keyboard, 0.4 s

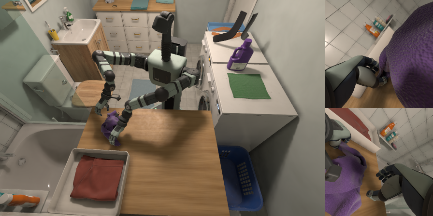R -413 891 605, -8 99 -7, -66 -10 -74, 44, tips 13 11 104, 17 68 105, 4 68 105, -11 68 102. L -329 979 435, -20 92 -33, 47 39 79, 31, tips 15 -27 104, 18 -71 105, 3 -71 105, -11 -71 102. Base. Camera 1821, 0 81 58, 100 0 0

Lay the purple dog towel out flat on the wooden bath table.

R> x1 L> d1 r4 s1
